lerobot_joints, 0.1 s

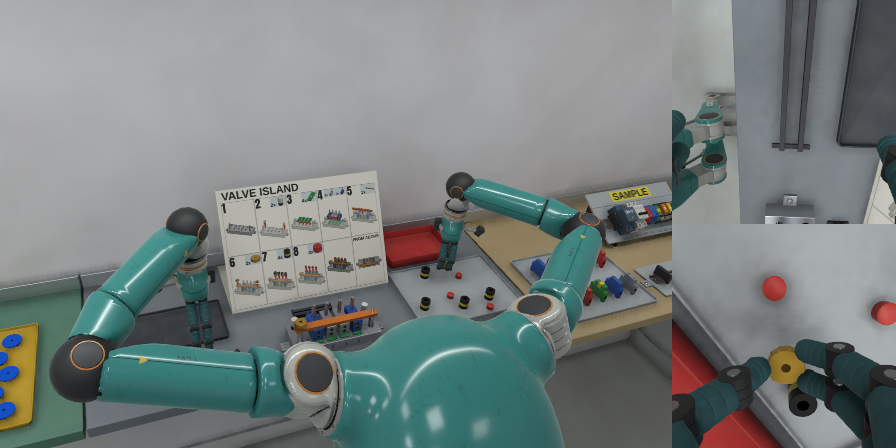R joints 98 82 -64 101 97 -92 -108, 510 -308 53, -1 1 -100, -88 48 1, 16, tips 0 -17 145, 12 15 146, -12 16 146. L joints 144 112 -99 125 -68 97 42, 362 364 155, 0 0 -100, 100 0 0, 126, tips 0 74 146, 12 -74 147, -12 -74 147. Torso joints 393. Base. Camera -485 438 982, 76 -32 -57, -35 -94 7
{"right_j1.pos": 97.7, "right_j2.pos": 81.6, "right_j3.pos": -63.9, "right_j4.pos": 101.4, "right_j5.pos": 97.4, "right_j6.pos": -91.7, "right_j7.pos": -107.7, "right_grip.pos": 13, "right_thumb_x.pos": 0.0, "right_thumb_y.pos": -17.4, "right_thumb_z.pos": 144.7, "right_index_x.pos": 11.5, "right_index_y.pos": 15.3, "right_index_z.pos": 146.1, "right_middle_x.pos": -11.5, "right_middle_y.pos": 15.9, "right_middle_z.pos": 146.3, "left_j1.pos": 143.7, "left_j2.pos": 111.9, "left_j3.pos": -99.0, "left_j4.pos": 125.3, "left_j5.pos": -67.7, "left_j6.pos": 97.4, "left_j7.pos": 42.5, "left_grip.pos": 100, "left_thumb_x.pos": 0.0, "left_thumb_y.pos": 73.7, "left_thumb_z.pos": 145.5, "left_index_x.pos": 11.5, "left_index_y.pos": -73.8, "left_index_z.pos": 146.5, "left_middle_x.pos": -11.5, "left_middle_y.pos": -73.8, "left_middle_z.pos": 146.6, "t1.pos": 392.8, "forward.pos": 0.0, "left.pos": 0.0, "turn_left.pos": 0.0}

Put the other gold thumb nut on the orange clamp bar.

{"right_j1.pos": 97.7, "right_j2.pos": 81.6, "right_j3.pos": -63.9, "right_j4.pos": 101.6, "right_j5.pos": 97.4, "right_j6.pos": -91.7, "right_j7.pos": -107.8, "right_grip.pos": 1, "right_thumb_x.pos": 0.0, "right_thumb_y.pos": -3.6, "right_thumb_z.pos": 139.1, "right_index_x.pos": 11.5, "right_index_y.pos": 4.3, "right_index_z.pos": 142.0, "right_middle_x.pos": -11.5, "right_middle_y.pos": 4.1, "right_middle_z.pos": 141.4, "left_j1.pos": 143.6, "left_j2.pos": 111.9, "left_j3.pos": -99.0, "left_j4.pos": 125.3, "left_j5.pos": -67.7, "left_j6.pos": 97.4, "left_j7.pos": 42.8, "left_grip.pos": 100, "left_thumb_x.pos": 0.0, "left_thumb_y.pos": 72.6, "left_thumb_z.pos": 145.6, "left_index_x.pos": 11.5, "left_index_y.pos": -71.5, "left_index_z.pos": 146.7, "left_middle_x.pos": -11.5, "left_middle_y.pos": -71.9, "left_middle_z.pos": 146.7, "t1.pos": 392.8, "forward.pos": -0.2, "left.pos": -0.2, "turn_left.pos": 0.0}
